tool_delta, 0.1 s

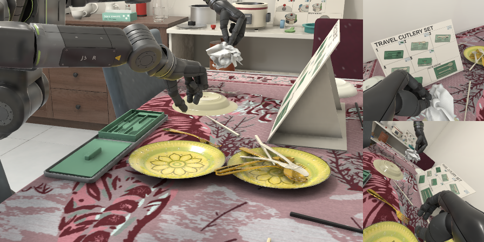R 12 309 1048, 22 94 26, 59 -34 73, 18, tips 15 30 125, 23 63 125, 6 64 125, -10 40 66, -21 39 59. L 144 243 1451, -14 91 -40, -94 0 33, 0, tips 15 -42 125, 25 -51 126, 3 -46 125, -10 -43 56, -22 -42 51. Base. Camera 1197, 0 32 95, 100 1 0

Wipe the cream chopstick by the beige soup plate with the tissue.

R500500500500500500501i500500500m500500500r500500500l500500500 L514502528502492488500t502481493i497509496m502507496r500500500l501500499 B500500500
